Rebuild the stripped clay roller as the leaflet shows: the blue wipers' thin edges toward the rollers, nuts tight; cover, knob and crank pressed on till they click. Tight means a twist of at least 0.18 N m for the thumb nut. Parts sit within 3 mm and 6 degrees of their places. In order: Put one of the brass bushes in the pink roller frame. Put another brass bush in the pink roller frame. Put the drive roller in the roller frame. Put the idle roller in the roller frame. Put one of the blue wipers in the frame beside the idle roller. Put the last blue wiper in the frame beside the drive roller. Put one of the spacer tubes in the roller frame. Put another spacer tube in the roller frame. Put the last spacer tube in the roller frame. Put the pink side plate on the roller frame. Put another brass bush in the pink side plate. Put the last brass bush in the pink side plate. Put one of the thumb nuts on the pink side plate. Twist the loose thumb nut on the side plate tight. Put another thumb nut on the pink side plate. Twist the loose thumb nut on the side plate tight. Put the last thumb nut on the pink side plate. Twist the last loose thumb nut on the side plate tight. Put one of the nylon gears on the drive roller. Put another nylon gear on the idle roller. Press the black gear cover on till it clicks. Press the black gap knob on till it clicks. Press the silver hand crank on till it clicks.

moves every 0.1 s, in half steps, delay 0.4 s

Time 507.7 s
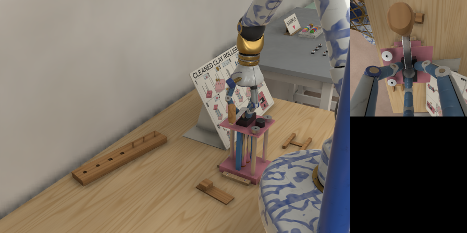C529 R544636508497600495466504594031t500477646i520512646m479512646e566518455

R499474502506500497500
R498476504510500494500
R499484502
R499494502503500499500
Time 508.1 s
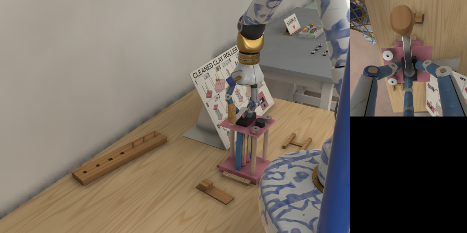C529 R544634508497600495466504594032t500476646i521512647m479512647e566517454

hold
R500500500t500503500i498498500m503498500
Rt500505500i496497500m505497500
Ri495497500
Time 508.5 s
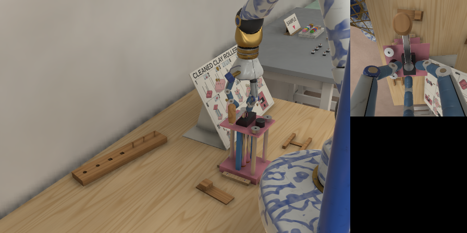C529 R544630508500600500466500594032t500476646i521512647m480512647e567515450

Rt500505500i495498500m505497500
Rt500505500i495498500m505497500
Rt500505500i495497500m505497500
Rt500505500i495497500m505497500
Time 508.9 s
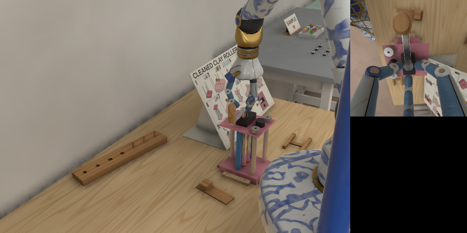C529 R544630509500600500466500594026t500480647i519511647m482510647e567515450

Rt500505500i495497500m505497500
Rt500501500i498499499m502499499
Rt500506497i491495495m509495495
Rt500502500i498499500m501500500
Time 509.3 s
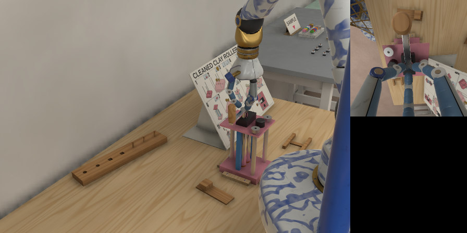C529 R544630509500600500466500594013t500486647i513508647m488507647e567515450

Rt500504498i495497497m506497497
Rt500508496i489494494m512493493
Rt500513493i484491489m517490489
Rt500508496i489494494m511493493
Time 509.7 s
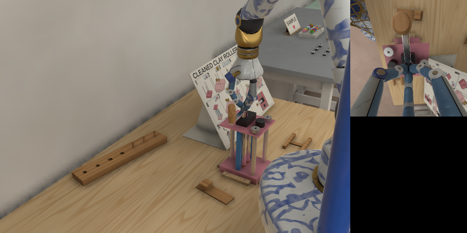C529 R544630509500600500466500594001t500490645i508504645m494504645e567515450

Rt500501500i498499499m503499499
R500504500t500499500i499500500m501500499
R500510500t500498501i502502501m496502501
R500512500t500499501i502501501
R501512498t500498501m498501501
R501516498t500502499i496498498m504498498
R500520500498500499500t500506497i491495496m509495496
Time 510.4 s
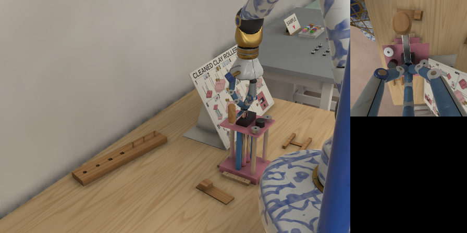C529 R544631509500600500466500594000t500491646i507503645m494503646e567515450

R500524500t500509495i487492492m513492492
R499500502500500500500t500511494i485491490m515490490
R500500500
hold
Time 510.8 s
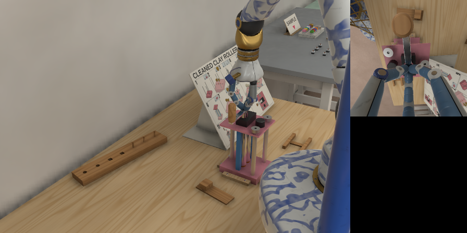C529 R544632509500600501466499594001t500492645i507505645m493504645e566516451

Rt500510495
hold
hold
R498480499i486492491m514492491
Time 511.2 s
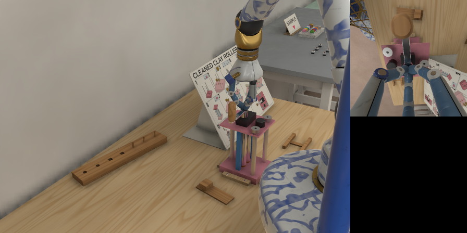C529 R544632509500600500466500594000t500493644i506503644m495503644e566516451

R498456499t500508496i487493492m513492492
R501432498t500501498i495497496m506497496
R501418498t500488501i509505500m491505500
R500414500498500499500t500481502i518511502m481511502
